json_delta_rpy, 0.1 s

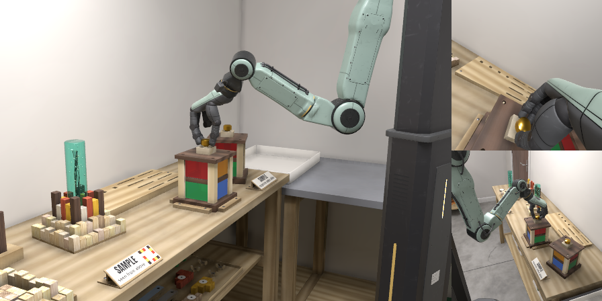R 425 340 181, 0 1 -100, 98 20 1, 24, tips 19 28 149, 31 70 151, 8 71 150, -14 52 67. Base. Camera -707 1273 467, 73 -65 -21, -67 -74 1

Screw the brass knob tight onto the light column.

{"arm": {"position": {"x": 0.1, "y": 0.3, "z": -0.6}, "rotation": {"roll": -0.1, "pitch": 0.2, "yaw": -9.4}, "grip": 0.08}}
